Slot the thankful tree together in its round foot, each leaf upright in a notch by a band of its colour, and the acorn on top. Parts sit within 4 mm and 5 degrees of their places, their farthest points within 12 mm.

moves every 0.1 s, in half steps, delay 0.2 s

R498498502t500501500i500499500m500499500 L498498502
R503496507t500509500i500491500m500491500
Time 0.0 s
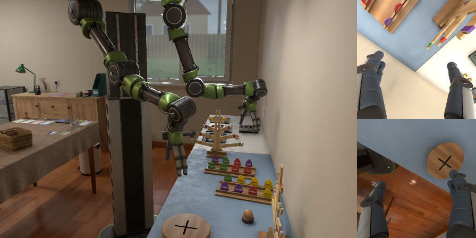C514 R499603491500600500541500409126t500425646i512574647m488574647e446521531 L604603630500600500459500591126t500575645i512426647m488426647e524546621

R510494512500502500500t500512500i500488500m500488500
R524490522498508500500t500511500i500489500m500489500
R538488533498516500500t500510499i500490499m500490499
R551488540498526502500t500511500i500489500m500489500
R556486543496536501500t500511500i500489500m500489500
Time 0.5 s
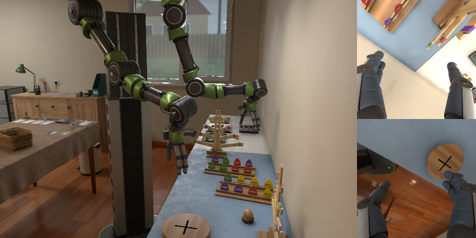C514 R503602493500600500538500407104t500439646i512560647m488560647e448521533 L604603630500600500459500591126t500575645i512426647m488426647e525546621

R559486546495544503500t500512500i500488500m500488500
R559484546493550503500t500511500i500489500m500489500
R559482548495552503500t500511500i500489500m500489500
R559478548494554501500t500511500i500488500m500488500
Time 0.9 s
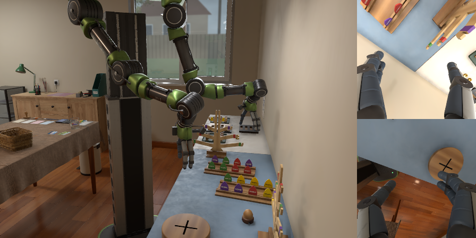C514 R512600500498600497518498402076t500453646i512546647m488546647e451521536 L604603630500600500459500591126t500575645i512426647m488426647e525546621

R559472548494554501500t500512500i500488500m500488500
R557468547494554501500t500512500i500488500m500488500
R551460546495554503500t500512500i500488500m500488500
R542450542495554503500t500513500i500488500m500488500
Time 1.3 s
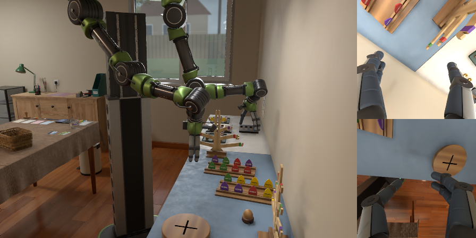C514 R521597507495600494489494401050t500466646i512533647m488533647e452522540 L604603630500600500459500591126t500575645i512426647m488426647e525546621

R529440537495554503500t500502499i500498499m500498499
R510430527493554503500t500512497i500491498m500491498
R493426521493554503500t500505500i500495500m500495500
R479424514493554503500t500510497i500492498m500492498
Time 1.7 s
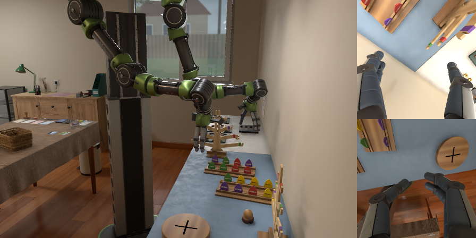C514 R527589512492599493462491408031t500476645i512524646m488524646e451526545 L604603630500600500459500591126t500575645i512426647m488426647e525546621

R467426511493556503500t500520492i500484495m500484495
R463426510493556503500t500504499i500497499m500497499
R468428515493554503500t500508497i500493498m500493498
R478428526495554503500t500488505i500508503m500508503
